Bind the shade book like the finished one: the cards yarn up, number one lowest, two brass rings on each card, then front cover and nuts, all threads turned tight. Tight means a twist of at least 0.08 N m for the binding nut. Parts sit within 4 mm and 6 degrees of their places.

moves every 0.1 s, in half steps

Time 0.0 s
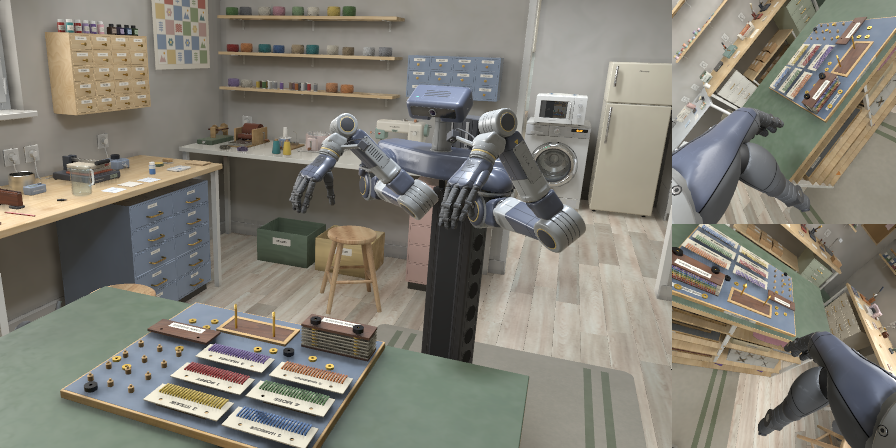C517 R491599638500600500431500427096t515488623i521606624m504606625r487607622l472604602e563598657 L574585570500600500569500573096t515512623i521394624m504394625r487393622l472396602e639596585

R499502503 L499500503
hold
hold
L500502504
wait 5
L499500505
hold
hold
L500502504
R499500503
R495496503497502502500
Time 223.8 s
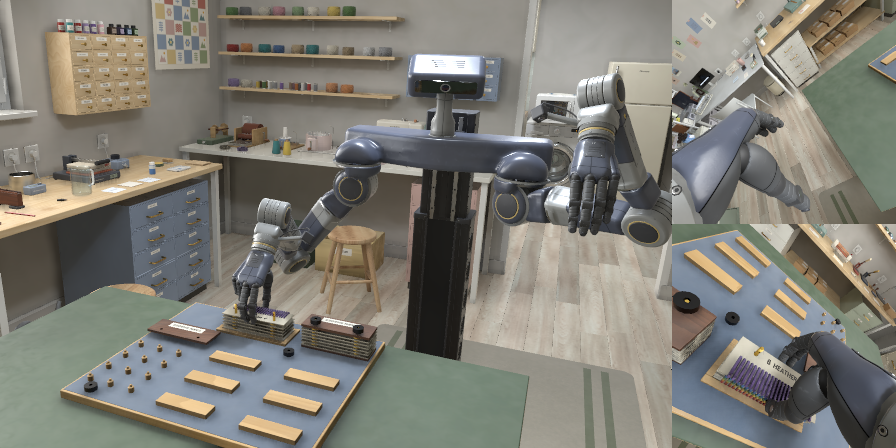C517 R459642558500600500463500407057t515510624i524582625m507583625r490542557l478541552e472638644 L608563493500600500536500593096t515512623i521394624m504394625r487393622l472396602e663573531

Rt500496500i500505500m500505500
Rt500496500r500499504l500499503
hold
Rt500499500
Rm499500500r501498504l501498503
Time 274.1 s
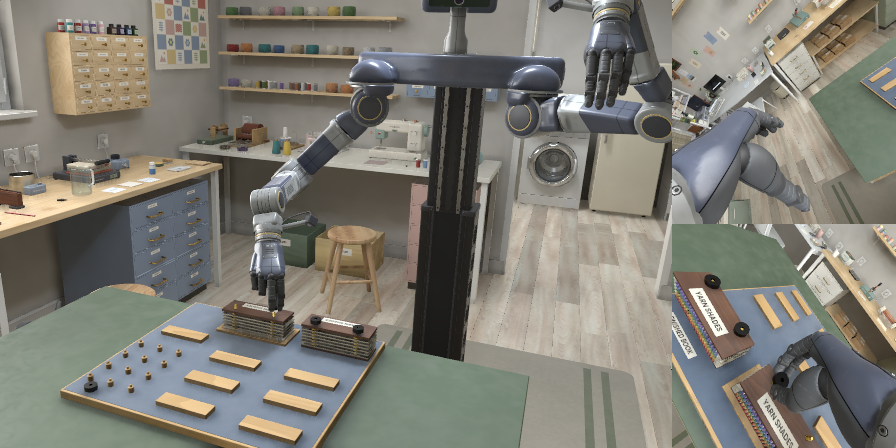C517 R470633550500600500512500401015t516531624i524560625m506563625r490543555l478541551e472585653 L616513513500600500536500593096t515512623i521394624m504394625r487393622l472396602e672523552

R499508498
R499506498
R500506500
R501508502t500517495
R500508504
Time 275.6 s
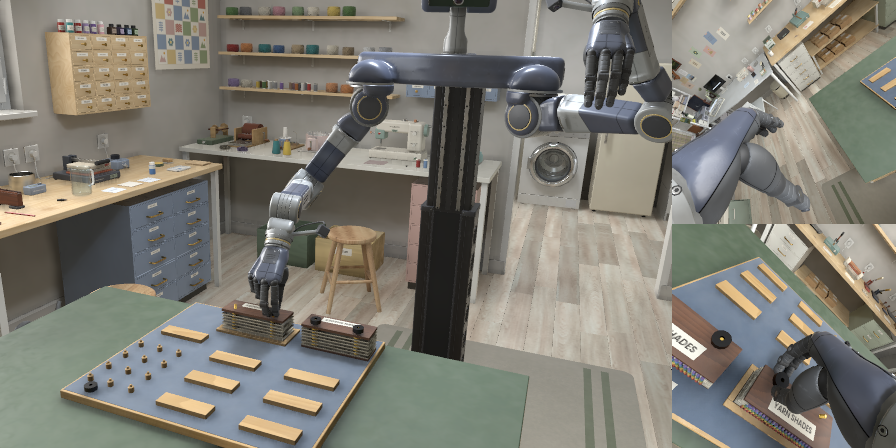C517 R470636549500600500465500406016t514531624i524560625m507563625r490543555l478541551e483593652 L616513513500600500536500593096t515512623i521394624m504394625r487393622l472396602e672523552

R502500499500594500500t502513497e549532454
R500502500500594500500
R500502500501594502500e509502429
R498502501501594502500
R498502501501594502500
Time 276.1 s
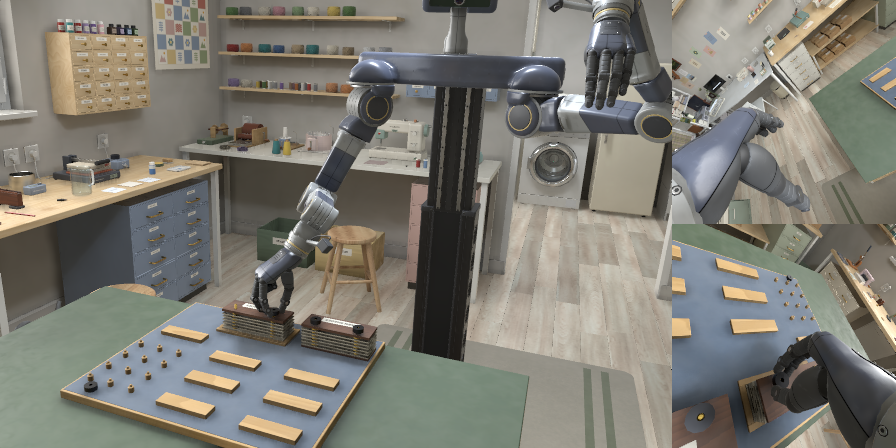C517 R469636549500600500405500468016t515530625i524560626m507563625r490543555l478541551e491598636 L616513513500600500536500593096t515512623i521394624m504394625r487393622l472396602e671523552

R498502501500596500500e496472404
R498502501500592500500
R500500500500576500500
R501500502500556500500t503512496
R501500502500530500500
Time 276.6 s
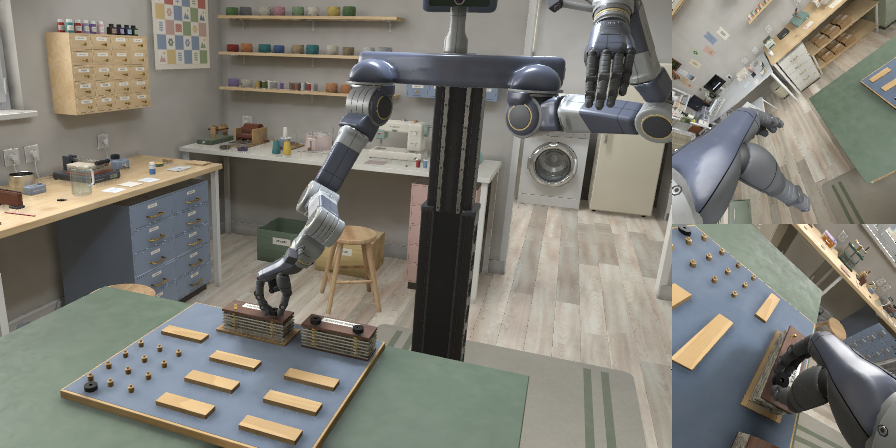C517 R469636549500600500409500542016t515531625i524560626m507563625r490543555l478541551e492592616 L616513513500600500536500593096t515512623i521394624m504394625r487393622l472396602e672523552

hold
hold
hold
R499502503500502500500t501509498i499496499m499495499
Rt500503499i500499499m500498499
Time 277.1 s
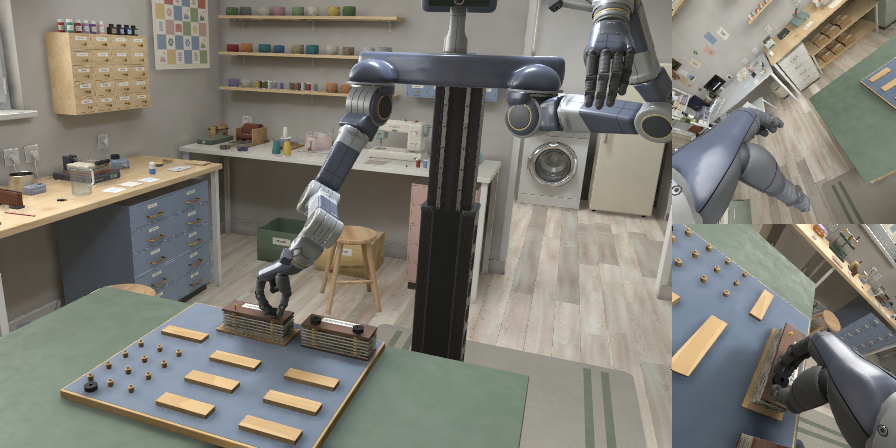C517 R469636549500600500411500546016t516531624i524560626m506563625r490543555l478541551e492591615 L616513513500600500536500593096t515512623i521394624m504394625r487393622l472396602e672523552

Rt500499500i500501500m500501500
Rt500498500i500502500m500502500
R499502503499498498500t500497500i500503500m500503500
R499502503500494500500t500496500i500504500m500504500
R499502503500474500500t500495500i500508500m500506500r500498504l500499503
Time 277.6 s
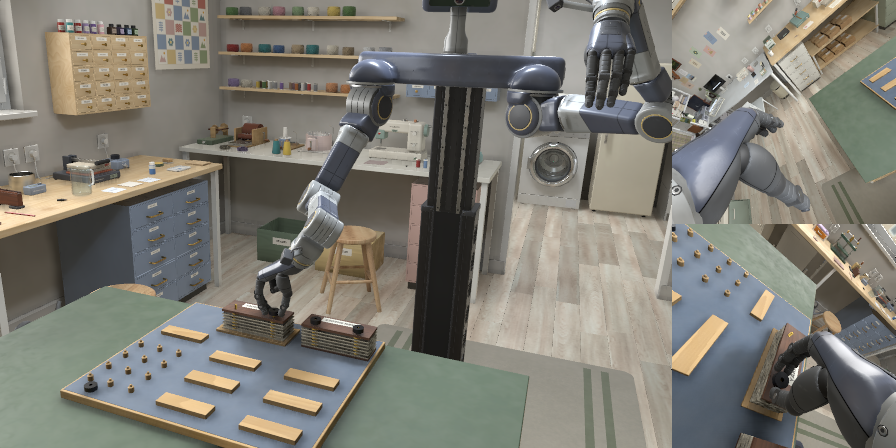C517 R469636549500600500409500542025t516526624i525565626m506568625r490543556l478541551e492591615 L616513513500600500536500593096t515512623i521394624m504394625r487393622l472396602e672523552

R501500502500450500500i499506500m500503500r500499503e485514541
R499500503500422500500r500498507l501498506
R498502504500402500500r500499504l501499503
R500502504499394498500t499500500e499522599
R500502504499392498500r500500502l500500502
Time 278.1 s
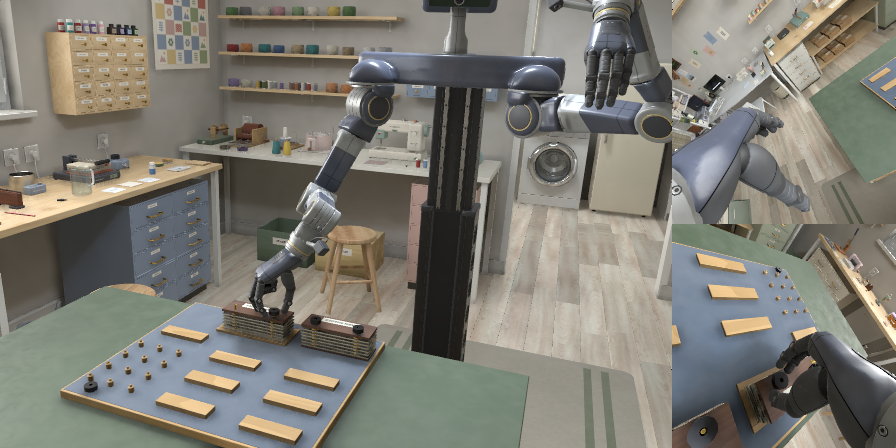C517 R469636549501600500408501462031t515524624i524570626m506570625r490540562l479539556e490597635 L616512513500600500536500593096t515512623i521394624m504394625r487393622l472396602e672523552

R499502503498392501500e494504583
R501502502498392501500r500500502
R499500503498396501500r500500502l500500502e449470551
R498502504499400498500r500500502
R496504505501404497500
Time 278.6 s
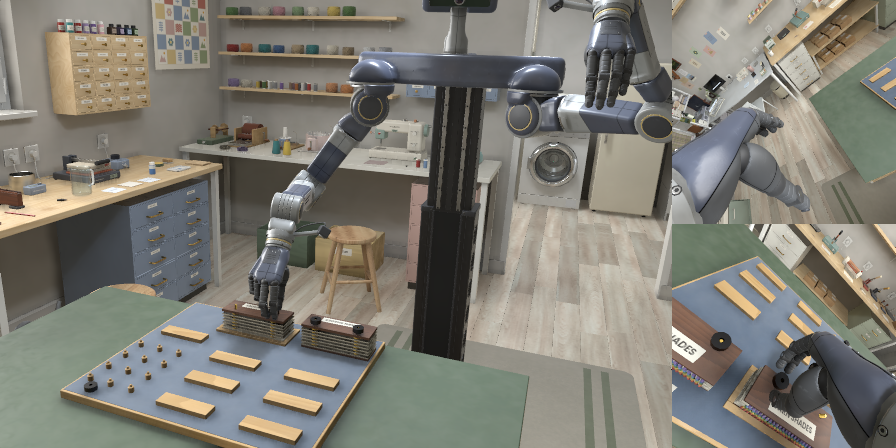C517 R470637549500600500481500402031t515524624i524570626m506570625r490540565l478539559e482593652 L616513513500600500536500593096t515512623i521394624m504394625r487393622l472396602e672523552

R495502503500408500500l501500501
R497500502500410500500
R498500501499410498500
R497498499499412498500
R499498498499422498500
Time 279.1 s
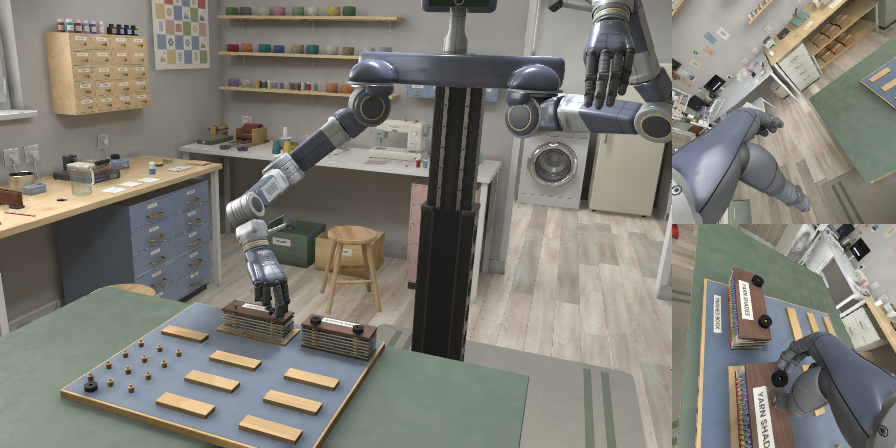C517 R469637549500600500560500420031t515524624i524570626m506570625r490540566l479539560e467579645 L616513513500600500536500593096t515512623i521394624m504394625r487393622l472396602e672523552

R500498500499438498500
R501500502499464498500
R501500502
hold
hold
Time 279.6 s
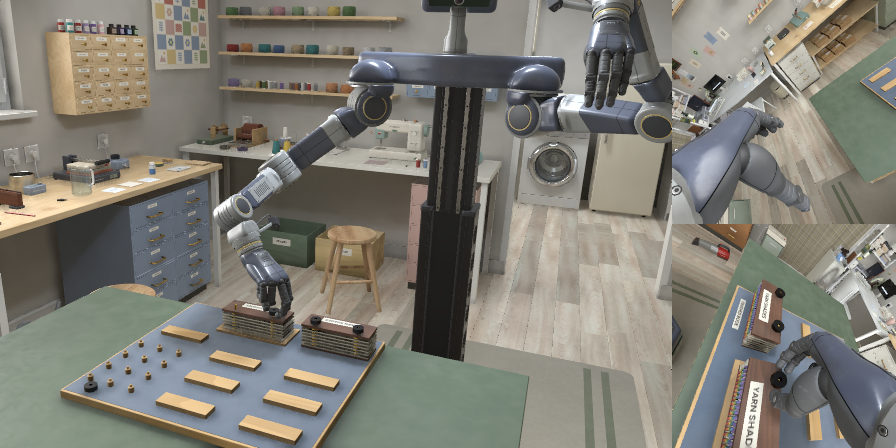C517 R469636549501600500576499435031t515524624i524570626m506570625r490540566l479539560e465576637 L616513513500600500536500593096t515512623i521394624m504394625r487393622l472396602e672523552

hold
hold
hold
R501504502
hold
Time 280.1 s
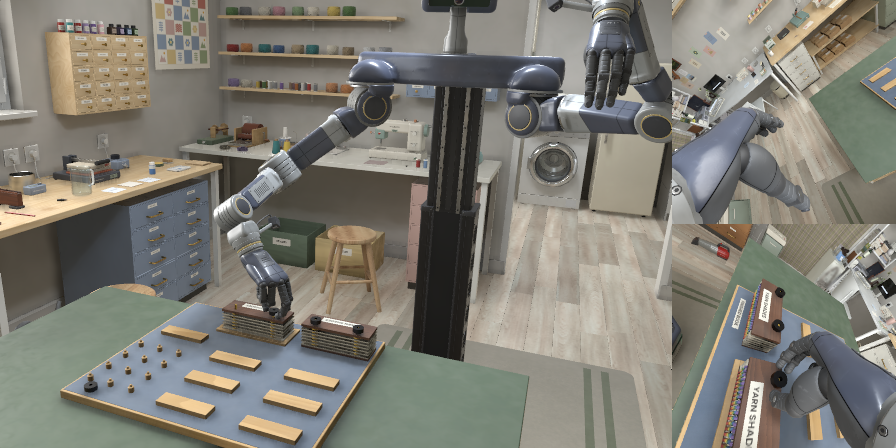C517 R469637549501600500576499435031t515524624i524570626m506570625r490540566l479539560e465576637 L616513513500600500536500593096t515512623i521394624m504394625r487393622l472396602e672523552

hold
hold
R500500504
Rt500504500i500495500m500496500
R500500504500498500500t500505500i500494500m500495500
Ri500494500m500495500
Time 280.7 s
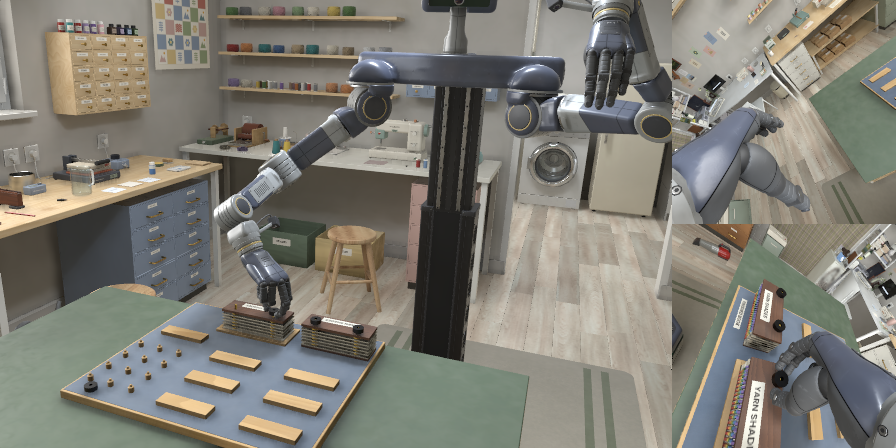C517 R469636549501600500576499435023t515527624i524565626m506566625r490540566l479539560e465576638 L616513513500600500536500593096t515512623i521394624m504394625r487393622l472396602e672523552

Rt500504500i500494500m500495500
R501502502t500504500m500495500
Rt500504500i500499499m500500499
Rt500502499i500496499m500498499
Rt501506498i499495498m500497498r500500499l500500499
R499502503500506500500t501510497i499492498m500494498r500500497l500500497
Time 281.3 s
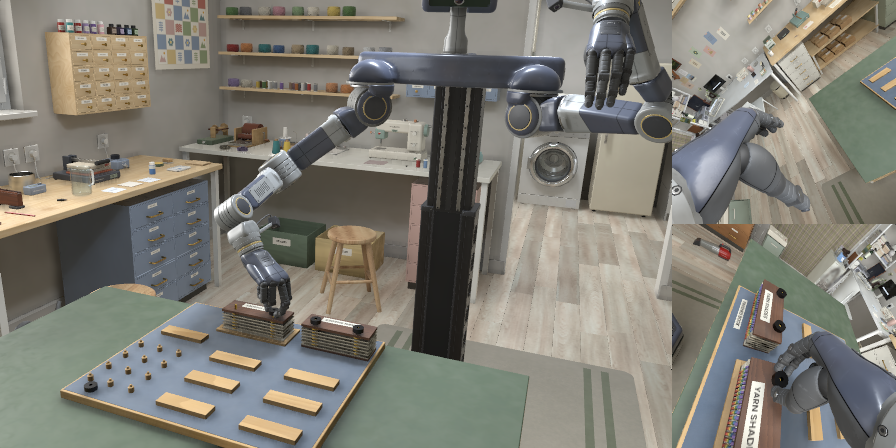C517 R469636549501600500576499435018t515530624i524562626m506564625r490540566l479539560e465576637 L616513513500600500536500593096t515512623i521394624m504394625r487393622l472396602e672523552

R501502502500526500500t501511497m500494498e500504523
R499502503501550502500r500500497l501500497
R499502503501570502500r500500497l501501498
R500502504500584500500l501501498
R502502503500588500500t502510497r500500497l500500498
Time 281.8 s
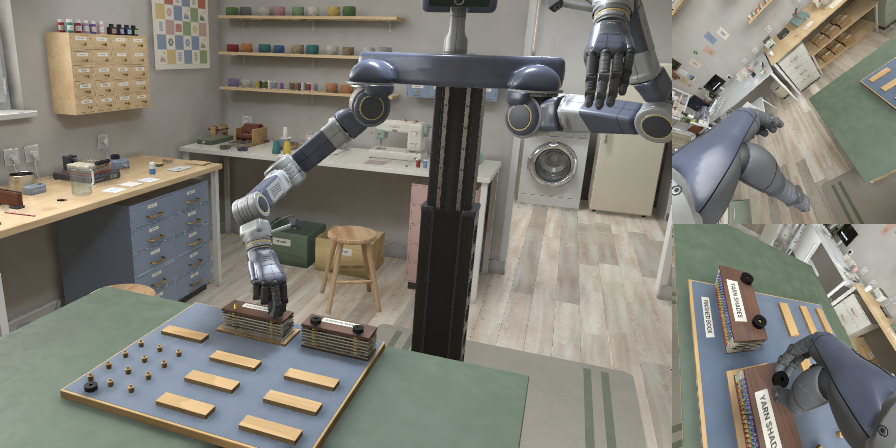C517 R469637550500600501535501406017t514531624i524561625m507563625r491540561l479540555e469581649 L616513513500600500536500593096t515512623i521394624m504394625r487393622l472396602e672523552

R503502501500588500500
R502502499500588500500t503510497r499500497l500500498
R502502499500592500500
R503502501500598500500
R503502501501602502500r500501498l500501498e561542454
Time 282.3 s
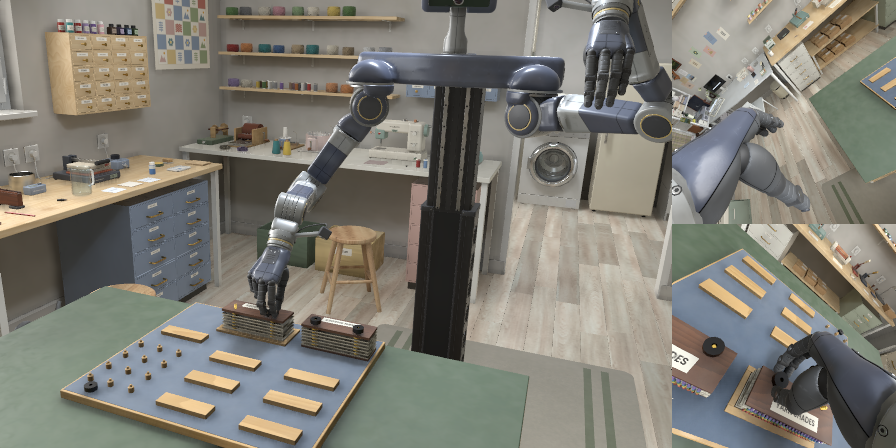C517 R469637549501600500452500412017t514530624i524561625m507563625r490540558l479540553e485595651 L616513513500600500536500593096t515512623i521394624m504394625r487393622l472396602e671523552

R501502502501606502500
R499502503501610502500e515504416
R499502503502610499500r500502499l500501499
R498502501502610499500
R501502502503608501500e500468391
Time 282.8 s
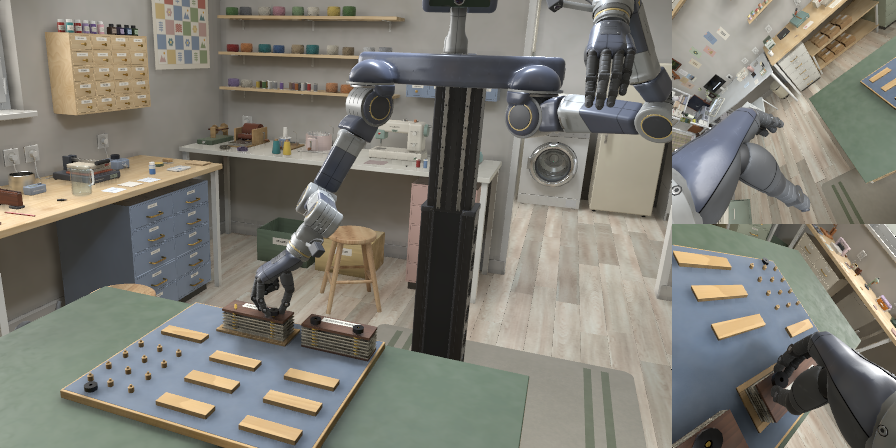C517 R469637549501600499400501494017t515530624i524561625m507563625r490542556l478542551e490596630 L616513513500600500536500593096t515512623i521394624m504394625r487393622l472396602e672523552

R501502502501590502500
R501500502500568500500t502509498i499495499m500496499
R501500502502540499500t501503499i499498499m500499499
R501502502502516499500t500499500i500501500m500501500
Rt500498500i500502500m500502500
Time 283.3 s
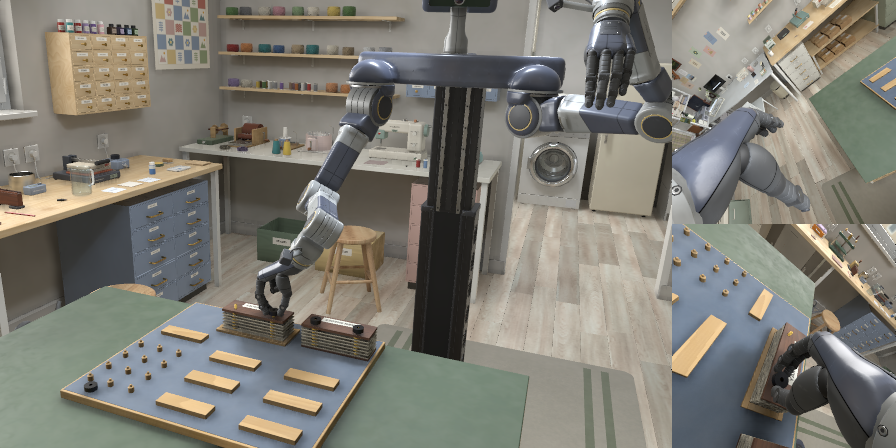C517 R469637549500600500411500547019t514529624i524562626m507564625r490543556l478542551e492591615 L616513513500600500536500593096t515512623i521394624m504394625r487393622l472396602e672523552

Rt500497500i500503500m500503500
Rt500496500i500504500m500504500
R499502503500496500500i500508500m500505500r500499502l500499501
R499502503500476500500t501497500i499506500m500503500r500498506l501498505
R500502504500450500500i499503500r500499504l500498504
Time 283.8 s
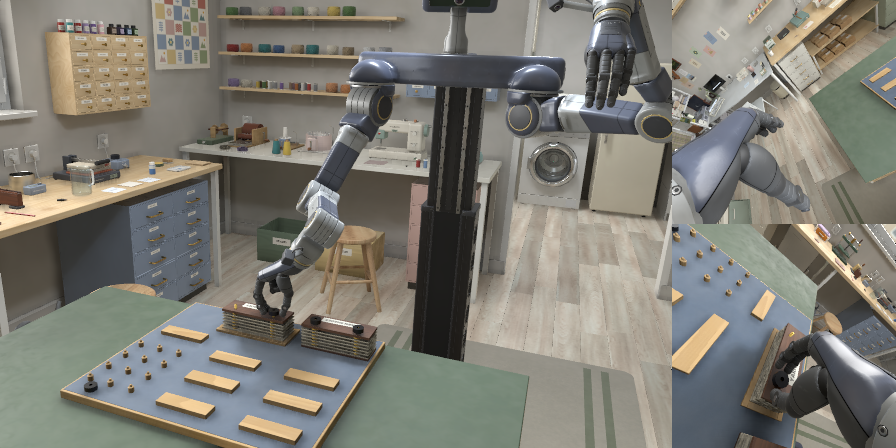C517 R469637549500600500408500540030t514525624i524570626m507570625r490541558l478541552e492592617 L616513513500600500536500593096t515512623i521394624m504394625r487393622l472396602e672523552

R500502504500424500500r500499507l501499506e486520569
R500502504500404500500
R500502504499394498500r500499505l501499504e493522597
R499500503499392498500l500500502
R499500503498392501500e495506585
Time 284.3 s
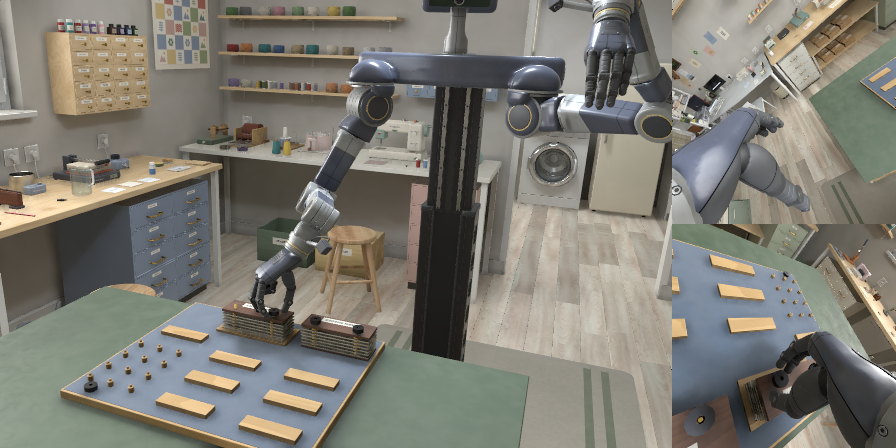C517 R470637549501600500411501454031t515524624i523570626m507570625r490540566l479539559e490598640 L616513514500600500536500593096t515512623i521394624m504394625r487393622l472396602e672523552

R499502503498392501500
R499502503500396500500e450470553
R499502503499402498500
R498504504499406498500
R496502505499410498500
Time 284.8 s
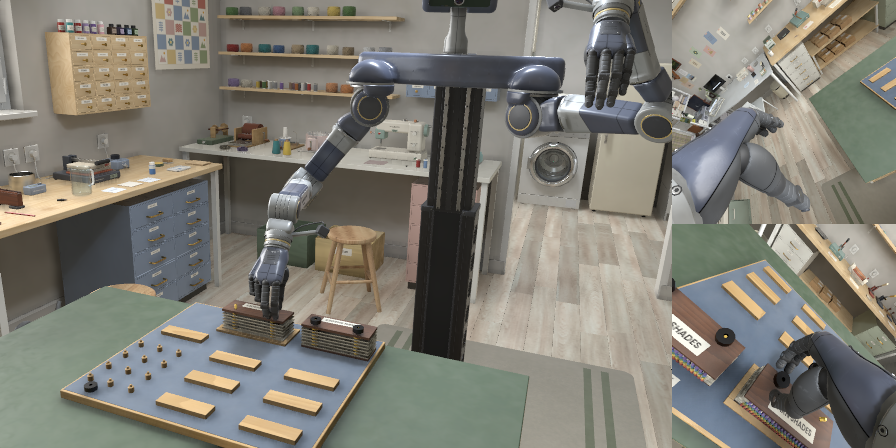C517 R470637549500600500487500401031t515524624i523570626m507570625r490540566l479539559e477589653 L616513513500600500536500593096t515512623i521394624m504394625r487393622l472396602e672523552

R495500503500412500500
R497500502500410500500
R497500499499410498500
R499498498499420498500
R502498499499434498500
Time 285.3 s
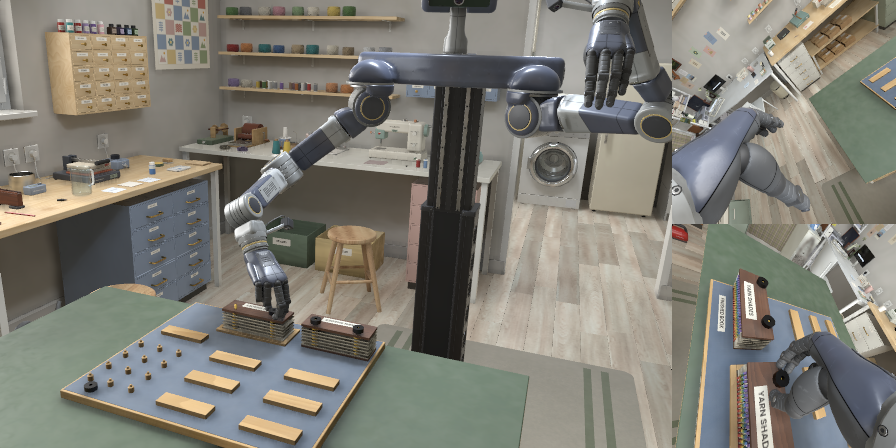C517 R469637550500600500563500422031t515524624i523570626m507570625r490540566l479539559e465578643 L616513513500600500536500593096t515512623i521394624m504394625r487393622l472396602e672523552

R501498502499458498500
hold
hold
R501502502
Rt500501501i500497500m500498500
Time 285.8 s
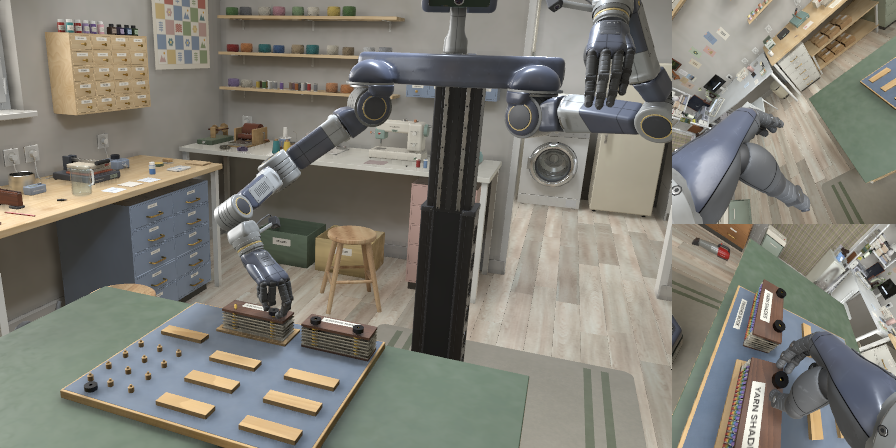C517 R469637550501600500576499435031t515524624i523570626m507570625r490540566l479539559e465576638 L616513514500600500536500593096t515512623i521394624m504394625r487393622l472396602e672523552

Rt500503501i500494500m500495500
R500502500501498502500t500504500
Rt500505500i500494500m500495500
Rt500505500i500494500m500495500
Rt500502500i500494500m500495500
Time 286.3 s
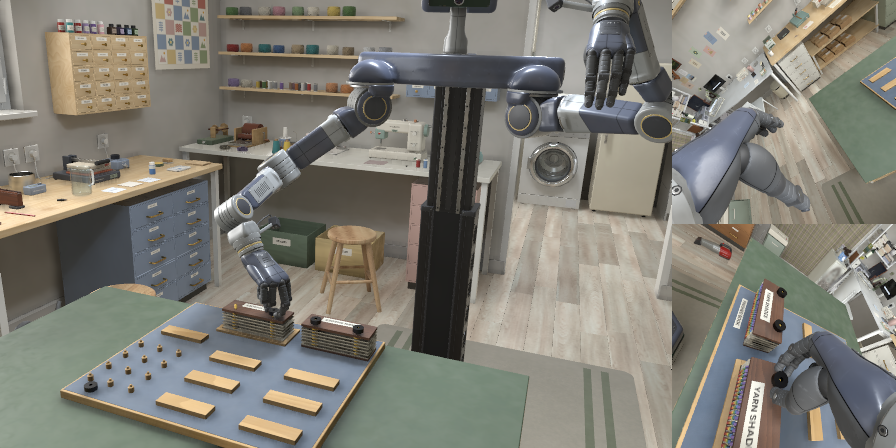C517 R469637549500600500577500436020t515528625i524563626m507563625r490540566l479539559e465576637 L616513513500600500536500593096t515512623i521394624m504394625r487393622l472396602e672523552

Rt500499500i500499499m500495500
Rt500505498i499496498m500499499
R499502503500502500500t501511497i499495498m499498498r500501498l500500498
R499502503500522500500r500500497e499502522
R499502503500546500500t501509498l501500497
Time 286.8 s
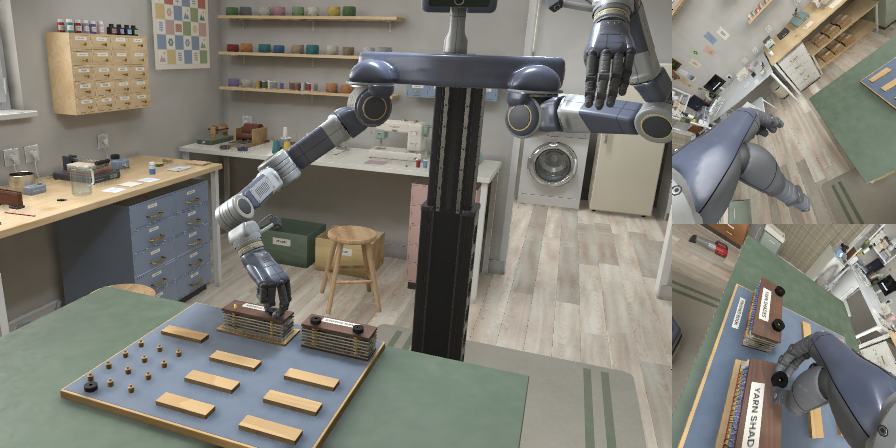C517 R469637549500600501572500431018t515529624i524562626m506562625r490541564l478540558e465576639 L616513513500600500536500593096t515512623i521394624m504394625r487393622l472396602e672523552

R502502503500566500500m500497499r500500497
R502502503500578500500i499494498r500500497l501501498e516520558
R502502503500584500500t502509498i499493498m500496499r500500497l500500498
R504502502500584500500t502511497m500495498r500500497l500500498
R503502501500584500500i499493498l500500498
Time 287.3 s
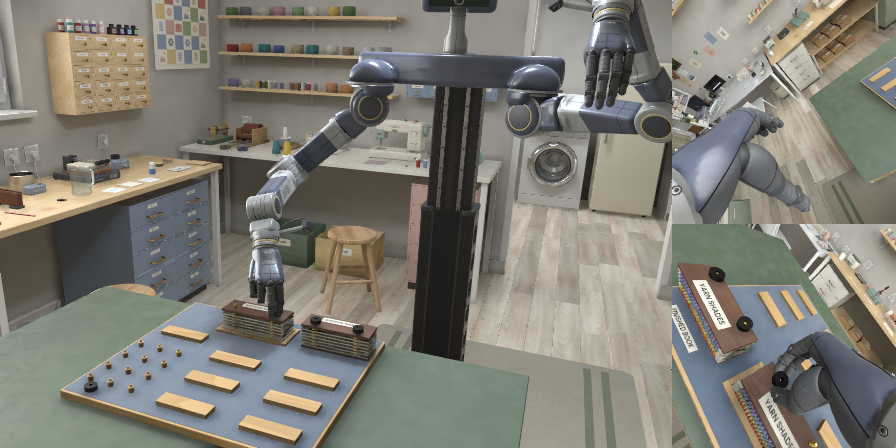C517 R469637550500600501509501400018t514529624i524561625m506562625r490540560l479540554e470583652 L616513513500600500536500593096t515512623i521394624m504394625r487393622l472396602e672523552

R503502501500588500500t503512497r500501497l500501498
R502502499500596500500l500501498
R502502499500602500500l500501498
R501502502501606502500r499501499e556536441
R501502502501608502500
